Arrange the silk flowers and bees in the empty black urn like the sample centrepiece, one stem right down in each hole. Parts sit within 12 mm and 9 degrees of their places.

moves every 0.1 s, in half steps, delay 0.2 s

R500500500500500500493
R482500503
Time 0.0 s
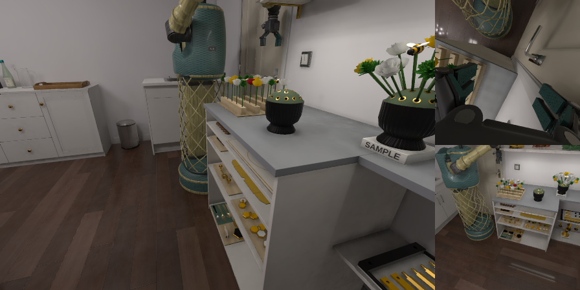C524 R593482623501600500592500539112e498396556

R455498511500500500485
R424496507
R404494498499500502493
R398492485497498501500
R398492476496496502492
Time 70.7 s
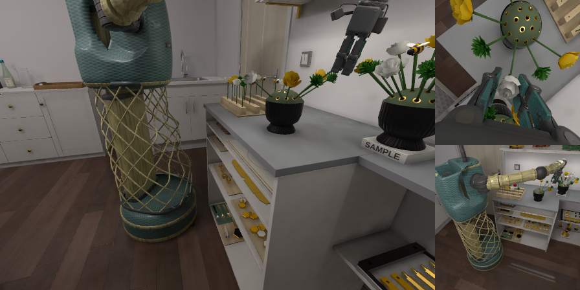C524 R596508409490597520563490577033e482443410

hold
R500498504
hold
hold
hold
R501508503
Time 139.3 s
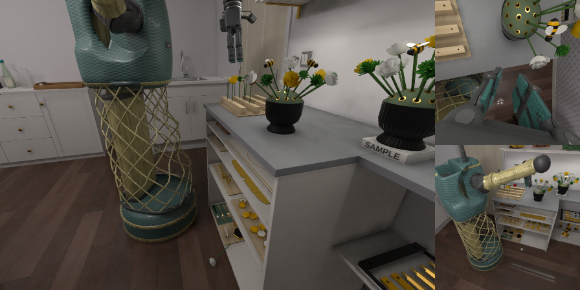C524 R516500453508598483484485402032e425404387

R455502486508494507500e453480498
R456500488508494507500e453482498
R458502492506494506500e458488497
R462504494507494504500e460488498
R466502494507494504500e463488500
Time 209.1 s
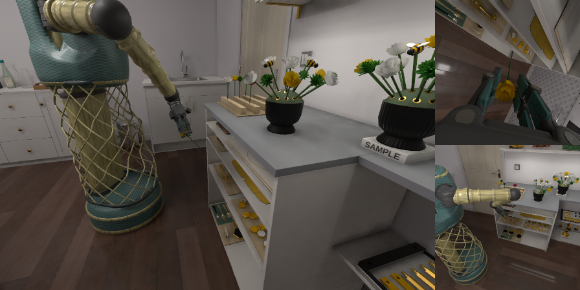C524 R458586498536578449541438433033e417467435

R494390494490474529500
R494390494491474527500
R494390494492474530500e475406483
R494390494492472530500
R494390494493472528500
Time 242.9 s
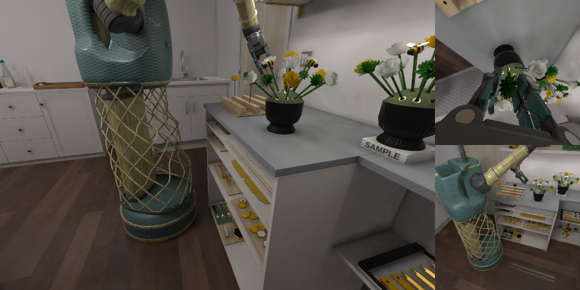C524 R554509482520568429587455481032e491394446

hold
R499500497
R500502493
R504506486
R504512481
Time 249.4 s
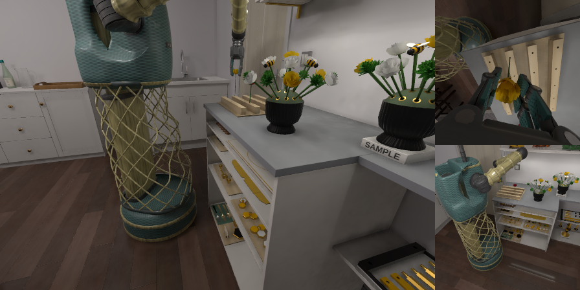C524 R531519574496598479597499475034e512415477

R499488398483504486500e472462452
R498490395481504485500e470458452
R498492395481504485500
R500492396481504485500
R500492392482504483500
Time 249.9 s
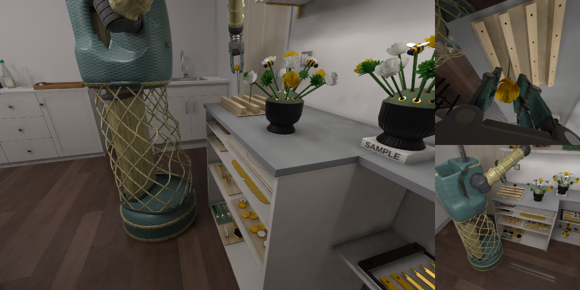C524 R531515549506594466595484473033e504404463

R501494394482504483500
R502494397482502483500e467472458
R506492397482502483500e466476455
R508490394483504481500
R509490392482504478500
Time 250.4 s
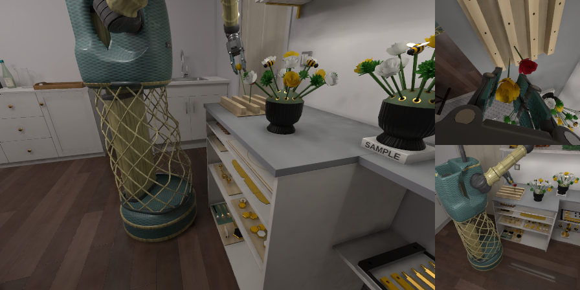C524 R531513523519586453590466474033e497397453

R509490392482502478500
R510490395484502479500
R509490397484504479500e467490458
R509492401484502479500e470496460
R508492410485502482500e472496465
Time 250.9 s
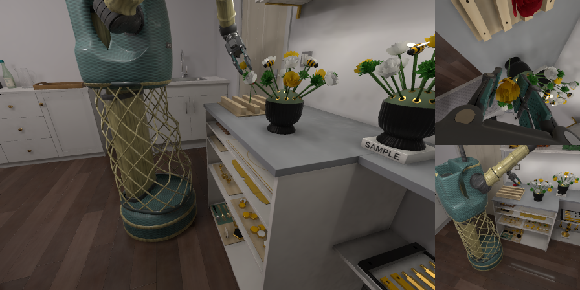C524 R534510491534572439580444478033e484390439

R507494432488502484500
R505494452491500488500
R502496476
hold
hold
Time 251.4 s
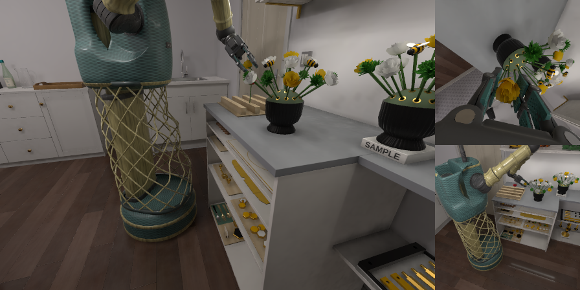C524 R535509471542560432571432484033e478389432

hold
R504502498
R506504490
R509508484
R510512483
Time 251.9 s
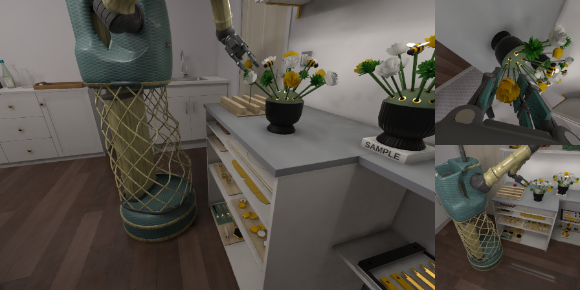C524 R536509471542560432571431484033e478389431

R512518484498502499500
R515522486
R517526487497500498500
R515526486496500495500
R510520490
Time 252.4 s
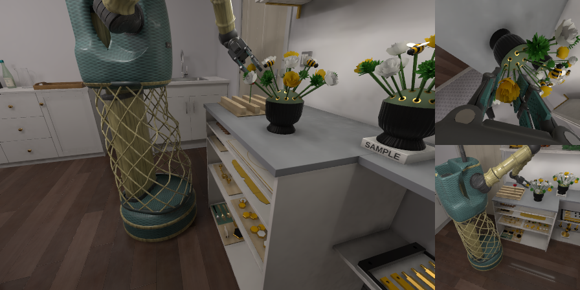C524 R539514466542559431571431484033e481393431

R506514494498500499520
R503508499
R499506502
R498504503
hold
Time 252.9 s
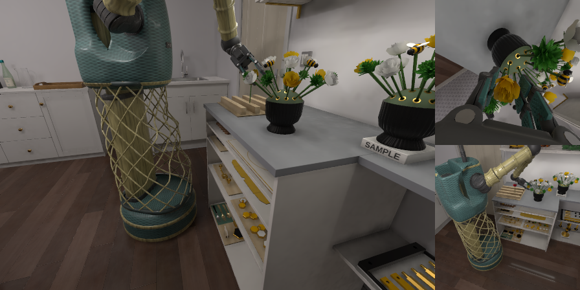C524 R541518464543557430569429486053e483396432

hold
hold
hold
hold
R489486515
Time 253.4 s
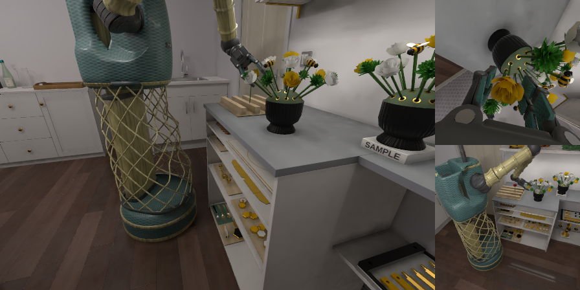C524 R541519464543557430569429486053e483396432

R478472531
R469460547502500501500
R464456551505500503522
R470458545512500507500
R479466536520500514500e461482468
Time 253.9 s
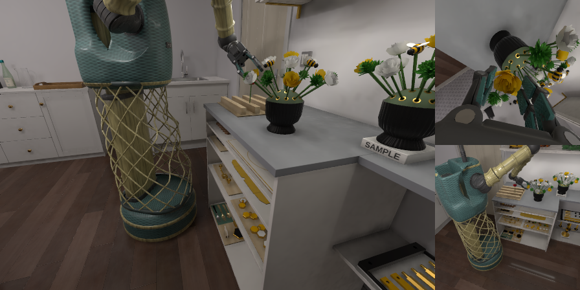C524 R537513470543557430569430485053e482392434

R486476529527500518500
R490480522529500517500
R492480518529500517500
R492480521528500519500
R493482519527500518500
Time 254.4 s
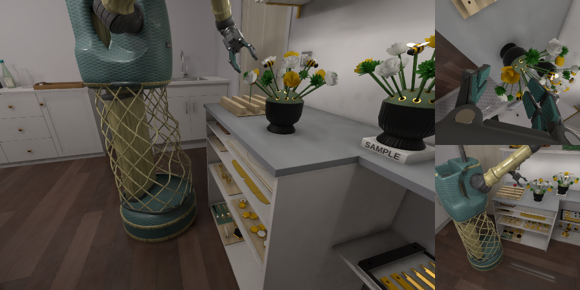C524 R531504480534576445578444472075e470388423

R495484516523500513500
R498492508514500508500
R498498503
hold
hold
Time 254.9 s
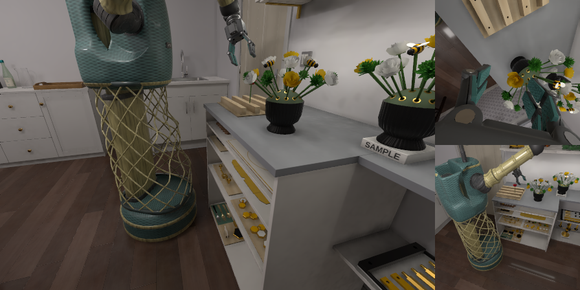C524 R529500484525589461584460463075e463389416

hold
hold
hold
hold
hold
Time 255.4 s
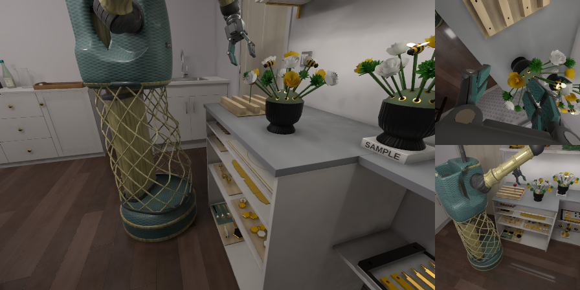C524 R529500484525589461584460463075e463389416

hold
hold
hold
hold
hold
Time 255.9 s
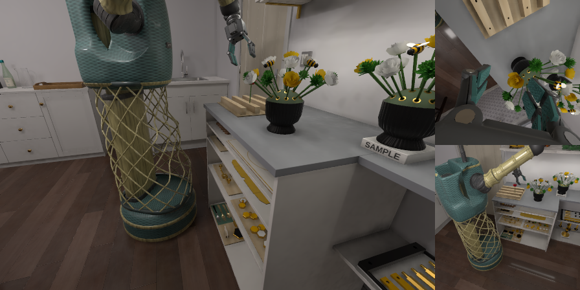C524 R529501484525589461584460463075e463389416

done
